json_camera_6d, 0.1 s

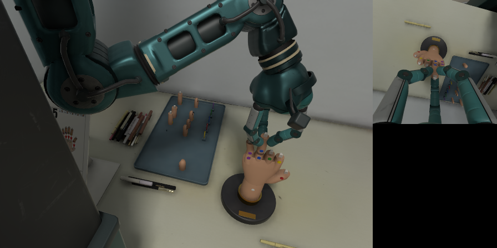R 156 27 462, 0 75 66, -84 -36 40, 10, tips 0 -13 151, 11 6 152, -12 7 152. Base. Camera 553, 3 -74 -67
{"arm": {"position": [0.156, 0.027, 0.462], "rotation": [-0.539, 0.556, -0.633, -0.842, -0.359, 0.402], "gripper": 0.010, "thumb": [0.000, -0.013, 0.151], "index": [0.011, 0.006, 0.152], "middle": [-0.012, 0.007, 0.152]}, "base": [0.000, 0.000, 0.000]}

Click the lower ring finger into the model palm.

{"arm": {"position": [0.156, 0.030, 0.465], "rotation": [-0.539, 0.557, -0.632, -0.842, -0.359, 0.402], "gripper": 0.014, "thumb": [0.000, 0.008, 0.139], "index": [-0.018, -0.009, 0.130], "middle": [0.015, -0.009, 0.131]}, "base": [0.000, 0.000, 0.000]}
